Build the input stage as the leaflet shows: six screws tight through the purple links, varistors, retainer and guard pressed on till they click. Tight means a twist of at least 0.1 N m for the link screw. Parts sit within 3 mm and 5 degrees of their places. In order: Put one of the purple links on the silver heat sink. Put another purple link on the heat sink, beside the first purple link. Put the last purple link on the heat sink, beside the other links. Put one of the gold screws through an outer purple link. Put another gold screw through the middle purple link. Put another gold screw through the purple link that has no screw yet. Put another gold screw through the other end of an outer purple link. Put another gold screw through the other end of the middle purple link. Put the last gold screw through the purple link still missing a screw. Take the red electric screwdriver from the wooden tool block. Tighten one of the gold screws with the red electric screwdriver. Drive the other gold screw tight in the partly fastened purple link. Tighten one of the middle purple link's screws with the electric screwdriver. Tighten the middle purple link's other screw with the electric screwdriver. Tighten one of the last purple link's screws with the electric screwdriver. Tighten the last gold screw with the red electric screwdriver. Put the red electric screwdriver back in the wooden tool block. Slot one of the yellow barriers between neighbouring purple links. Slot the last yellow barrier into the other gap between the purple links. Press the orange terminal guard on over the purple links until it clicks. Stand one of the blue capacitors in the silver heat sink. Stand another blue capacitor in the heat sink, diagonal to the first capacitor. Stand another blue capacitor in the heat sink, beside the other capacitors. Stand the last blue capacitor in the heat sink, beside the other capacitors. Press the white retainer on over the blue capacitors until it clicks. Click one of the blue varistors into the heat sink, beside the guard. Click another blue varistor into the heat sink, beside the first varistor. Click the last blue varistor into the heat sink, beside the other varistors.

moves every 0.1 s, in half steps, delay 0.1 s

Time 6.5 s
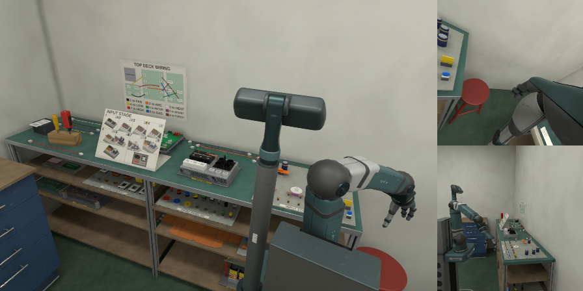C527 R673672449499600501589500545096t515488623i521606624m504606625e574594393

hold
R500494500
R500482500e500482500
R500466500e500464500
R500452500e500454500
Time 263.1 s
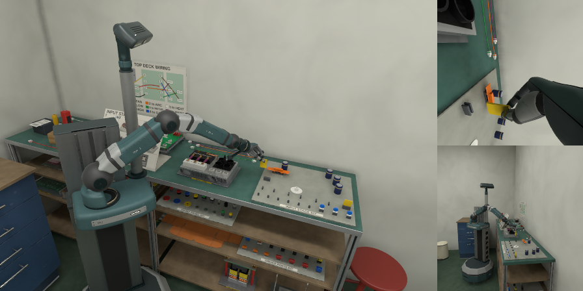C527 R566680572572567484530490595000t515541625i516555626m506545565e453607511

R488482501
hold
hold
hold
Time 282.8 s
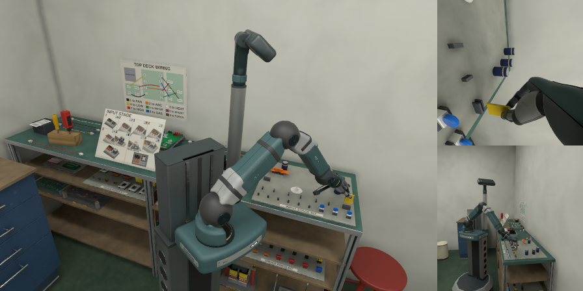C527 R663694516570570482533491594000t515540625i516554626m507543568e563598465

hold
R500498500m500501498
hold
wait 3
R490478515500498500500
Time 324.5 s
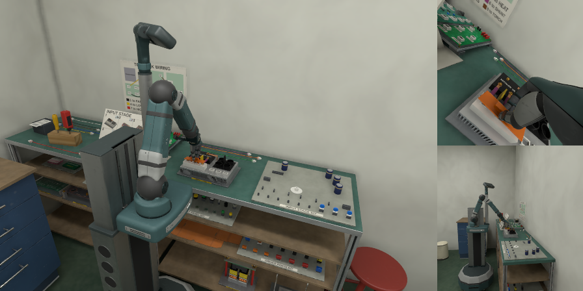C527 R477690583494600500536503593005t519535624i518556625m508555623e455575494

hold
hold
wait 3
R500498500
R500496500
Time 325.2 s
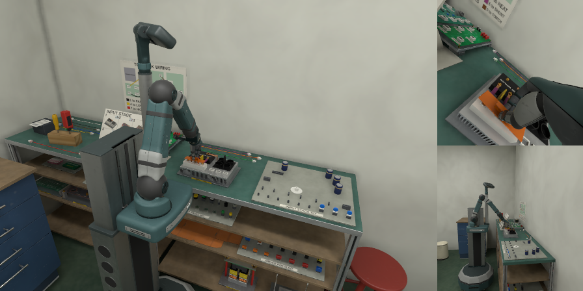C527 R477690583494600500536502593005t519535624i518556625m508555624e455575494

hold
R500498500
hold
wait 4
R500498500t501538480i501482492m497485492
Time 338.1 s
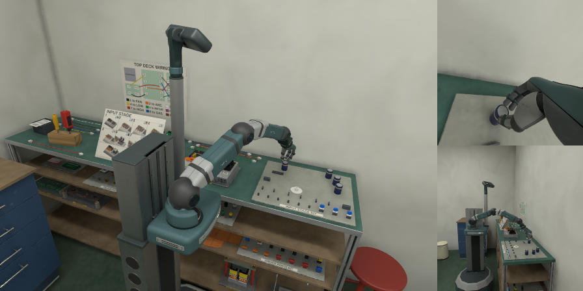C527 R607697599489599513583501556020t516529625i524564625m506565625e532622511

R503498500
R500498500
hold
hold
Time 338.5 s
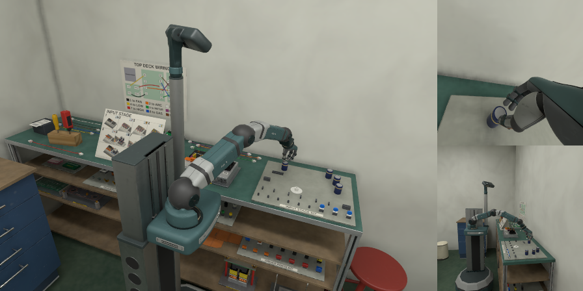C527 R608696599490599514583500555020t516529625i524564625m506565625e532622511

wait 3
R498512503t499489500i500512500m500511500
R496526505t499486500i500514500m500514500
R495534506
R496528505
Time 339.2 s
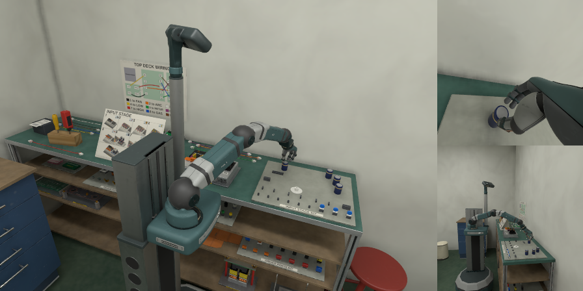C527 R608700600490598514583500556041t515519625i524575626m506576625e533624512

R498516503
R500506500
hold
hold
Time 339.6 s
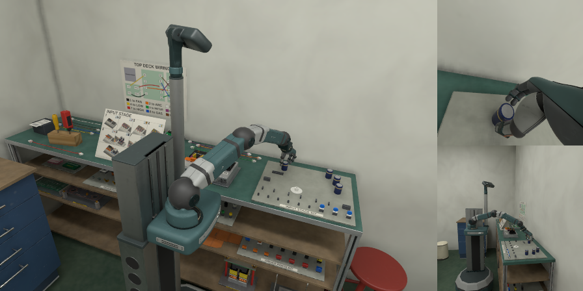C527 R607703600490598514583500556048t515515625i524578625m506579625e533625512

Rt501508500i500495500m500495500
hold
Ri500495500
Rt500505500i500495500m500495500
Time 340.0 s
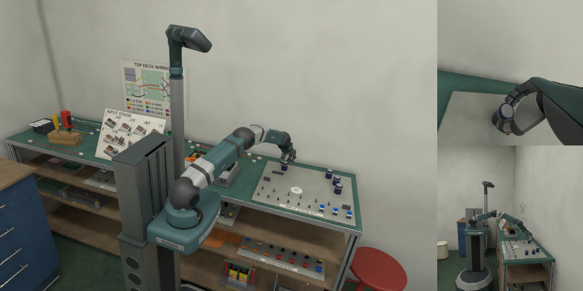C527 R607703600490598514583500556036t515522625i524573625m506574625e533625512

Rt500505500i500495500
Ri500495500m500496500
Rt500500499i500499500m500495500
hold
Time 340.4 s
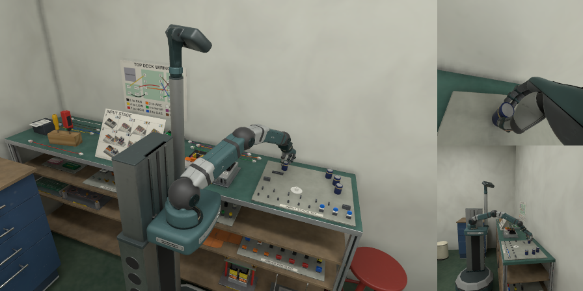C527 R607703600490598514583500556031t515524625i524570626m506570625e533625512

Rt500505499i500498500m501500500
Rt500510498i499496499m500500499
Rt500510499
Ri499495499m500497499
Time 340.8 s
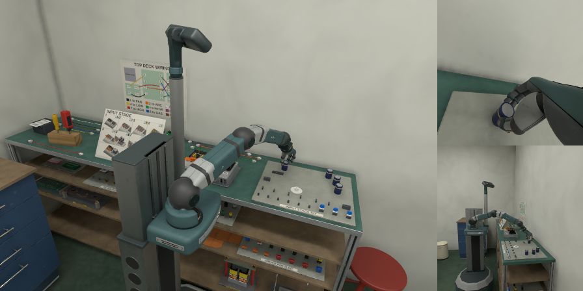C527 R607703600490598514583500556029t515525624i524570626m506570625e533625512

Rt501508499m500496499
hold
Rt502509498
R497494500
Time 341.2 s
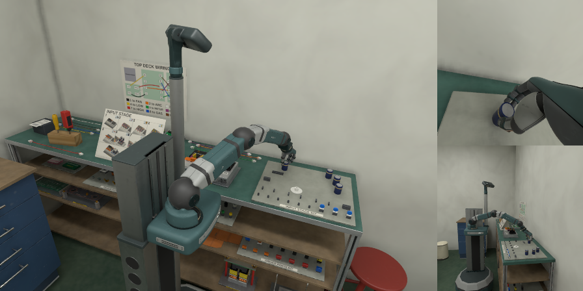C527 R607703600490598514583500556029t515525625i524569626m506570625e533625512

R493470500500498500500i500495499
R487440501i500494499
R474412499501496498500t501510498m500496499
R461398499t501511498
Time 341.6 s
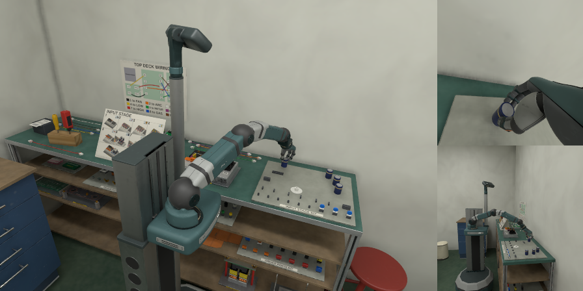C527 R605693600490598514582500557029t515526625i524569626m506570625e530618510

R447398499500494500500i499493498m500495498
R433406501500492500500
R413428501500490500500
R397452502500488500500t502512497m500496499
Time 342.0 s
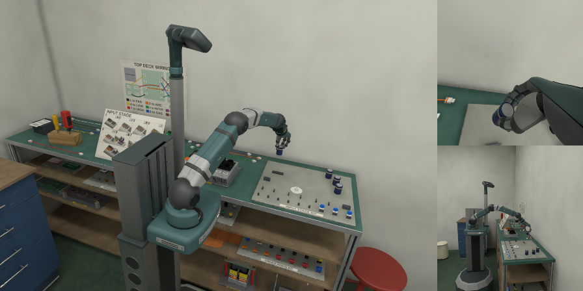C527 R591674600490598515579499561028t515525625i524569625m506569625e521603506

R386476501500486500500
R381492501500484500500
R380498500500484500500
R381500501500484500500
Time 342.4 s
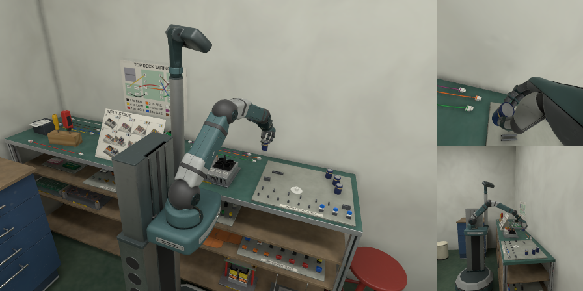C527 R568671600489598514572498569028t515526625i525569625m506569625e509591501

R380500502500482500500
R380500502500482500500
R378498501500482500500
R378498501500482500500
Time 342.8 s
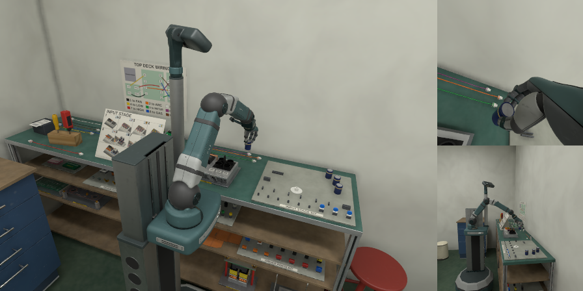C527 R544671600488598514563497578028t515526625i525569625m506569625e499584496

R378500498500480500500
R380504495500480500500
R393520492500482500500
R413540491502486501500
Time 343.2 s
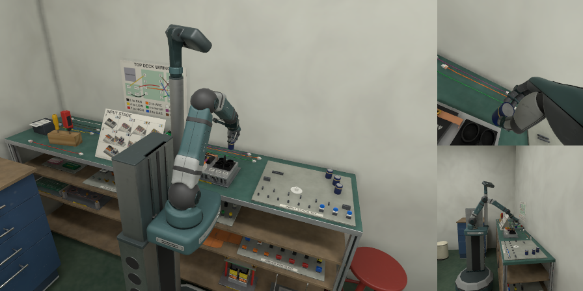C527 R522673599487598512552496585028t516526625i525569625m506569625e492580492

R447558494
R477564498
R493556500
R497540500
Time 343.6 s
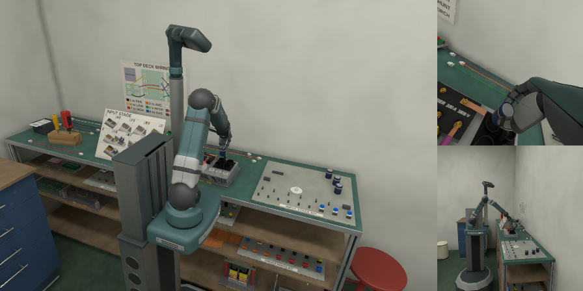C527 R515685598486598512549496587028t516526625i525569625m506569625e491582496

R497520500
hold
hold
hold
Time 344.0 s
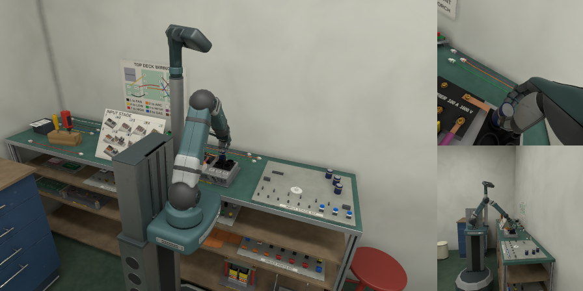C527 R515687598486598513549496587028t516526625i525569625m506569625e491583498

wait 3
R500500500497498498500
R500500500494496498500
R502500501494496498500
R500498500497496498500
R500500500497496498500
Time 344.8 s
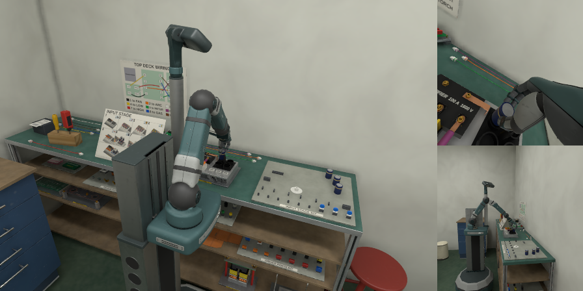C527 R515687598487599509547498588028t516526625i525569625m506569625e491584498

R500500500496496499500
hold
R500498500
hold
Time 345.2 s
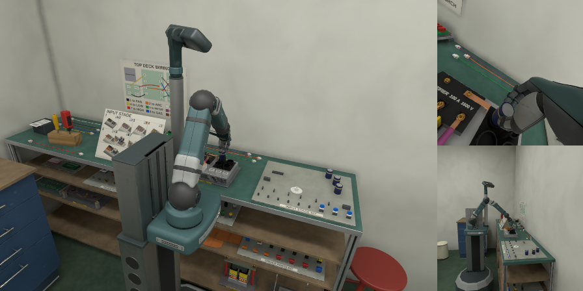C527 R515687598487599506545500589028t516526625i525569625m506569625e492584499

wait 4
R500506500t502511498i498493499
R500514500
R500522500
R500524500
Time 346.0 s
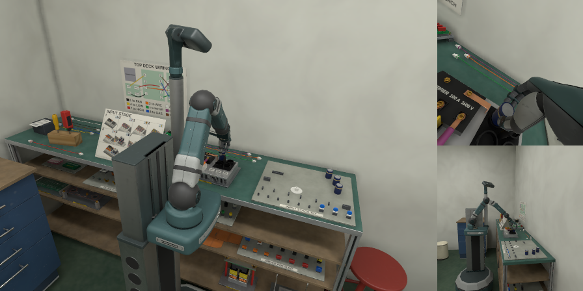C527 R515689598488599507545500589028t516526625i524569626m506569625e492585500

R500518500
hold
hold
hold
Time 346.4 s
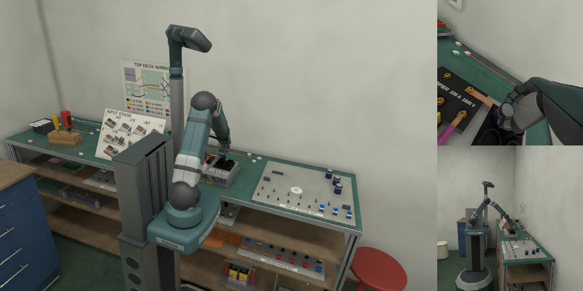C527 R515692598487599506545500589028t516526625i524569626m506569625e492586501

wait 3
Rt501505499i500496499m500498499
Rt499500500i500499500m500499500
Rt500498500i500502500m500502500
Rt500496500i499505500m500505500
Rt500494500i499506500m500507500
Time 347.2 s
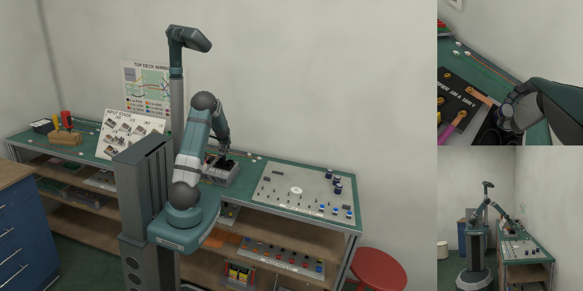C527 R515692598487599506545500589031t516524625i524570626m506571625e492586501

Rt500495499m500505500
Rt499497499i500501499m500500501
Rt499500499m500498500
hold
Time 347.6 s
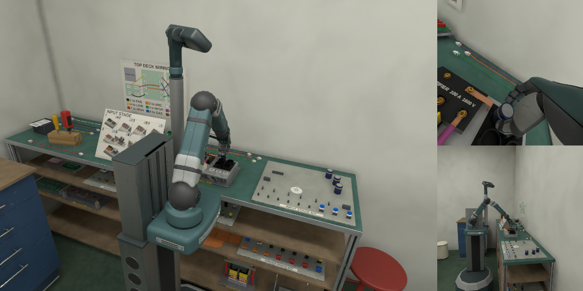C527 R515692598487599506545500589041t515519624i523575625m506575625e492586501

hold
R503476500
R509454501500500500500
R542446513500506500500
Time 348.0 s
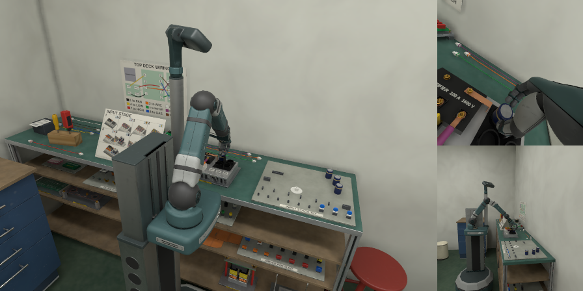C527 R515688598488599507545500589039t515519624i523574625m506574625e492584499

R574462524500512500500
R588490532502516501500
R579512527502514501500
R548514515
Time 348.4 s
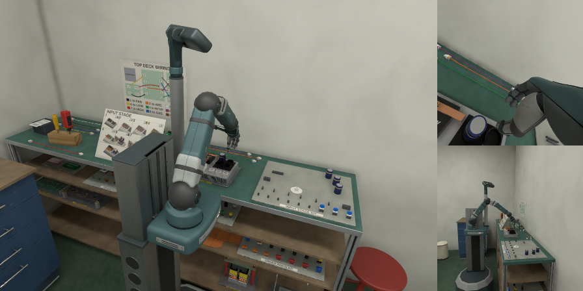C527 R530684604488599508553500585039t515519624i523574625m506574625e497588503

R522506504500504500500
hold
R501500498
hold
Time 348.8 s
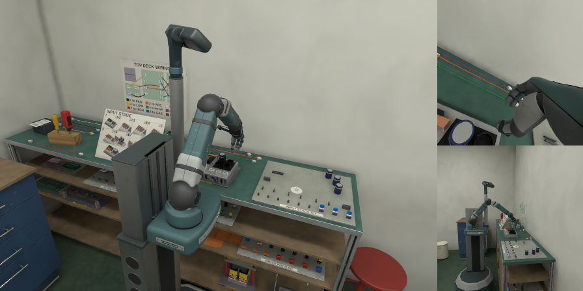C527 R533685605487599508555500584039t515519624i523574625m506574625e498589504

B506500500
B517500500
B530500500
B541500499
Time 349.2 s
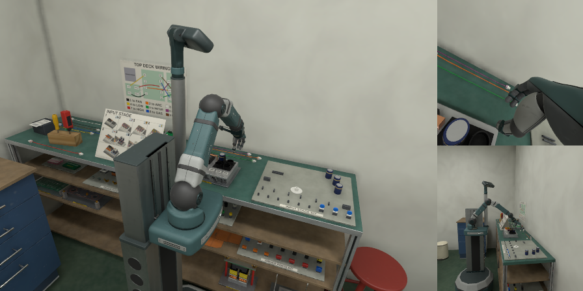C527 R539685602488599508555500584039t515519624i523574625m506574625e504589501

B550500499
B558500500
B565500500
B569500499
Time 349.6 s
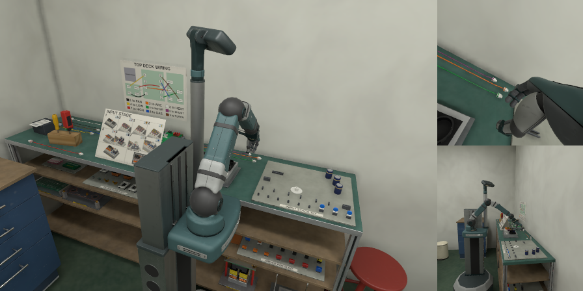C527 R560685594488599508555500584039t515519624i523574625m506574625e525589493

B570500499
B569500499
B565500499
B559500499
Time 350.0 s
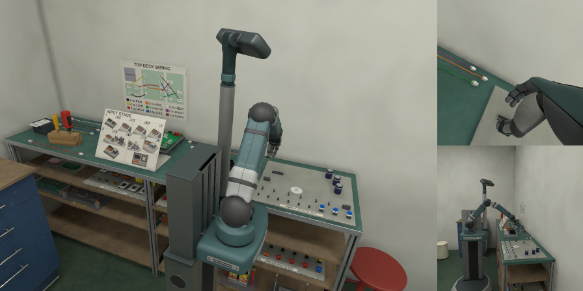C527 R587685583487599508555500583039t515519624i523574625m506574625e551589483

B551500499
B542500499
B531500499
B518500500
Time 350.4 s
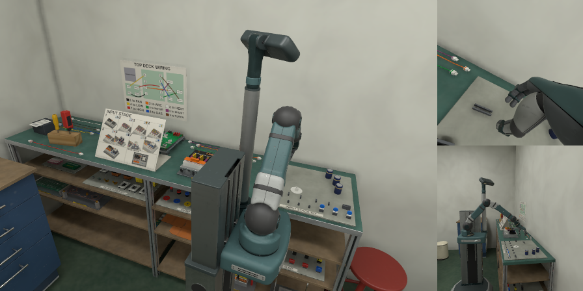C527 R604685576487599508555500583039t515519624i523574625m506574625e568589476

hold
hold
hold
hold
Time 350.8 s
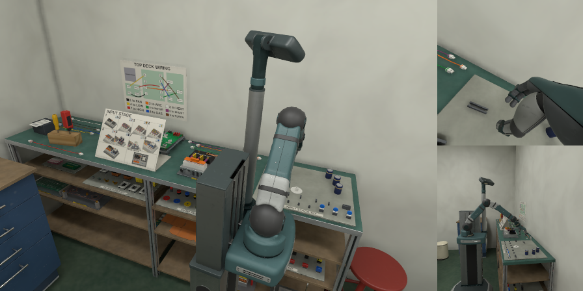C527 R605685576488599508555500583039t515519624i523574625m506574625e570589475

hold
hold
hold
hold
R537500504500506500500
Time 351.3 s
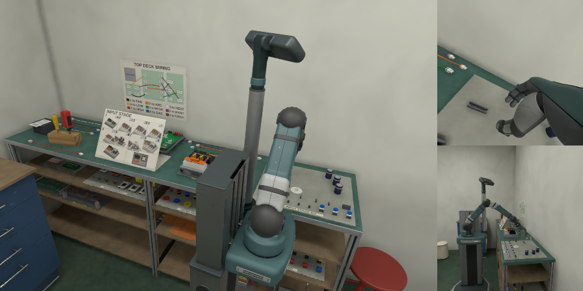C527 R605685576488599508555500583039t515519624i523574625m506574625e570589475

R575500509500512500500
R604500512502516501500
R611500513502518501500
R613498509502518501500
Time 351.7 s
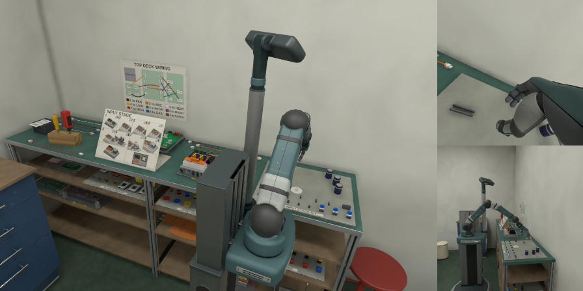C527 R620685578488599509562500578039t515519624i523574625m506574625e577595479

R616500509502518501500
R617504507502516501500
R615512508503516500500
R610530507503514500500
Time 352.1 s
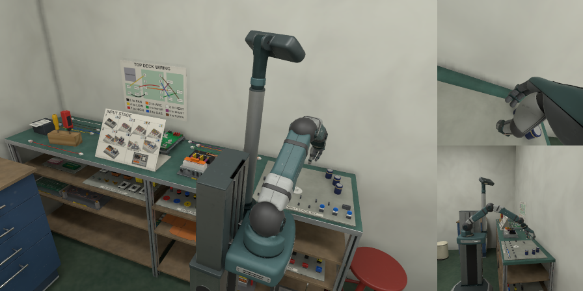C527 R643686580488599511571501570039t515519624i523574625m506574625e587605483

R605546508503514500500
R590550508502512501500
R573542505503510500500
R542524500
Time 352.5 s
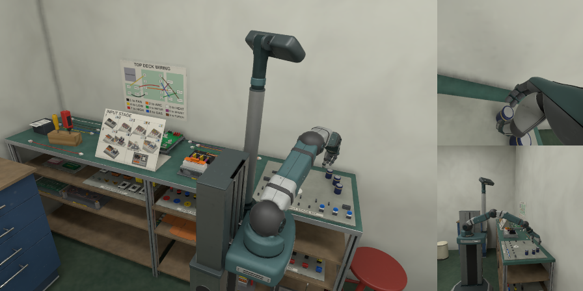C527 R663694582488598513578501563039t515519624i523574625m506574625e597621487

R517508497
hold
hold
hold
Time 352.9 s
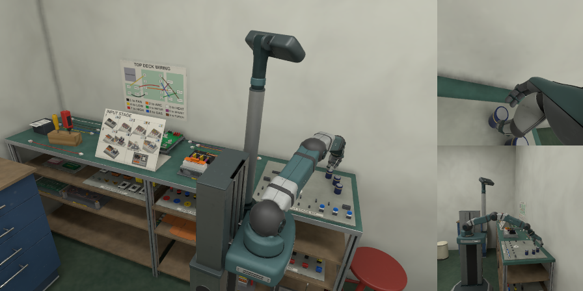C527 R666696582489598514578500562039t515519624i523574625m506574625e598623487

hold
hold
R502504501t500496500i500504500m500504500
R503512502
R503518502
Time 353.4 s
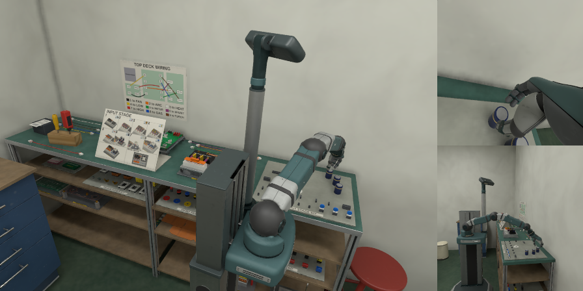C527 R667697583489598514578500562045t515517624i523577625m506577625e599624487

R502520501
R500522503
R498524503
R498518503
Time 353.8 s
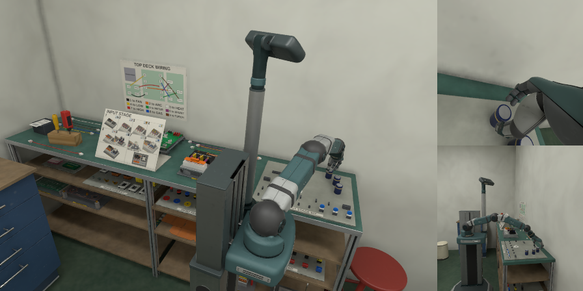C527 R667702583489598514578500562047t515516624i523578625m506578625e599627488

hold
hold
hold
Rt500505500i500496500m500495500
hold
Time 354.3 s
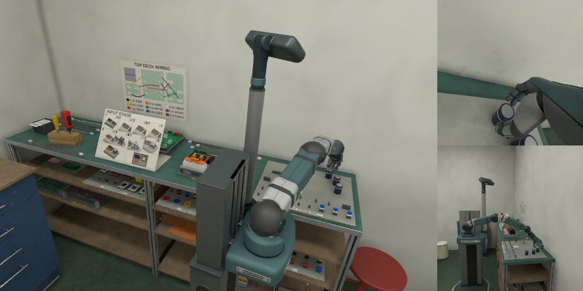C527 R667703583489598514578500562046t515516624i523577625m506577625e599627489

R500498497t500505500i500496500
Rt500504500i500496500m500495500
hold
Rt500503500i500496500m500495500
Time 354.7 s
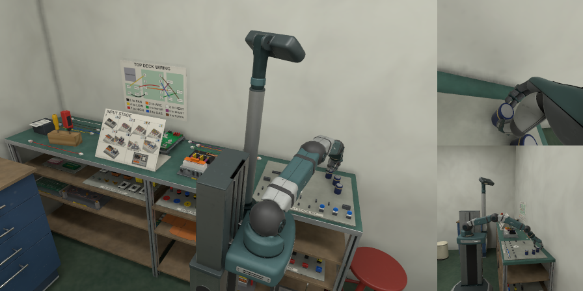C527 R667703583489598514578500562034t515522624i523572625m506570625e599627488

Rt500503500i500497500m500495500
Rt500498500i500497500m500495500
R500500500i500497500m500501500
Ri500497500
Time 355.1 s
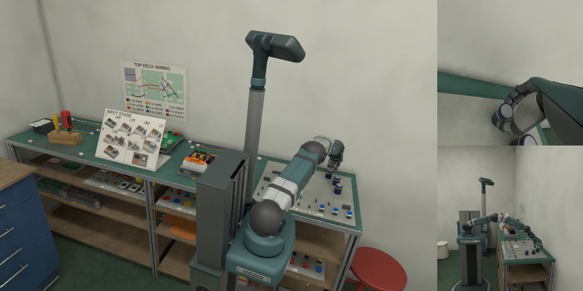C527 R667703583489598514578500562032t515521624i523568625m506567626e599627488

Ri500497500
Rt500502500i500501500m500499500
Rt501506500i500499500m500496499
hold
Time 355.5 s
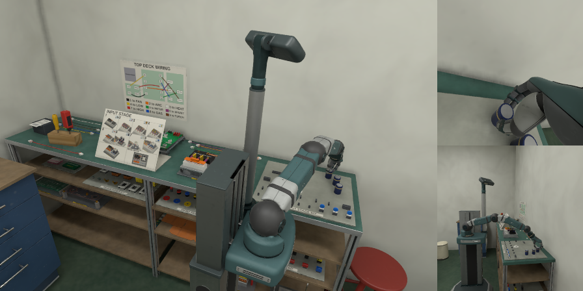C527 R667703583489598514578500562031t515522624i524568625m506568625e599627488

Rt500504500i500499500
Rt500505499i500497499m500497499
Rt500506499m500496499
hold
Rt501507499i499496500m500495499
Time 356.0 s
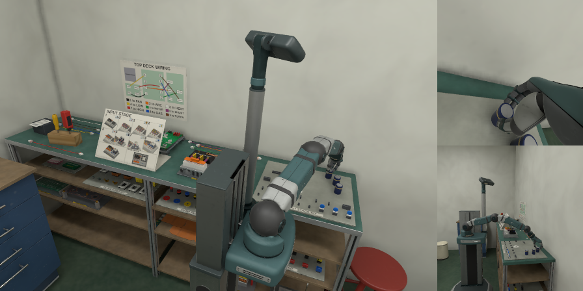C527 R667703583489598514578500562029t515523624i524567625m506567625e599627488

R497488498t501508499
R487470494500498500500i499496499
R468452487
R443446477500496500500t500509498
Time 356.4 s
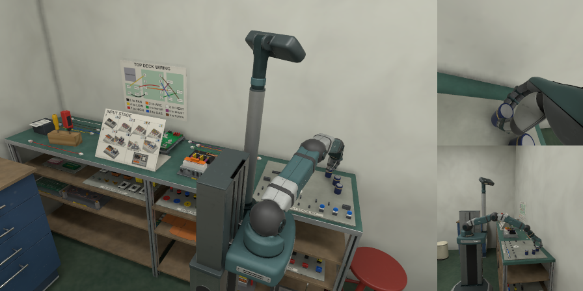C527 R664698582489598514578500563029t515523625i523567625m506566625e597621487

R424448468500494500500t500510498i500496499
R418448464499494502500t501511497i500495499m500495498
R417448465499494502500t501511498
R417448465499492502500
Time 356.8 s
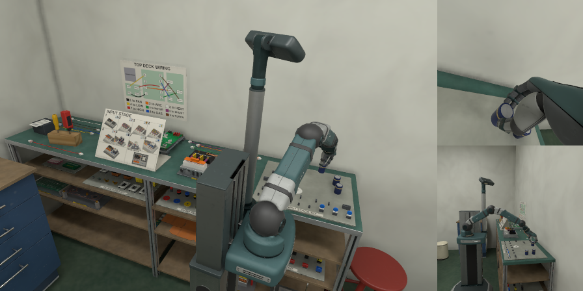C527 R648687575488598514575499566028t515523624i524567625m507566625e588602480

R424452468499492502500
R434460473499494502500
R454472482499496502500
R476486493
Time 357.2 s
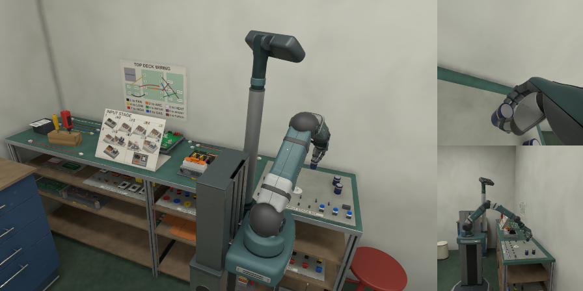C527 R635679569488598514573499569028t515523624i524567625m507566625e580591473

hold
hold
hold
B496500500
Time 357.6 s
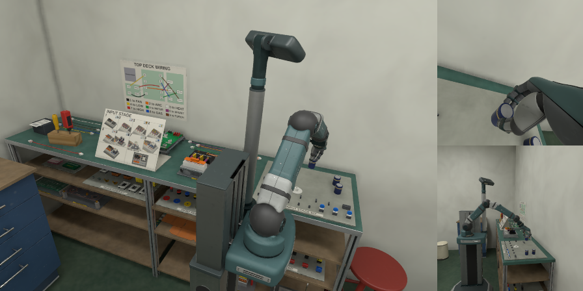C527 R634679569487598513572500569028t515523624i524567625m507566625e579591472

B485500500
B469500500
B454500500
B445500500
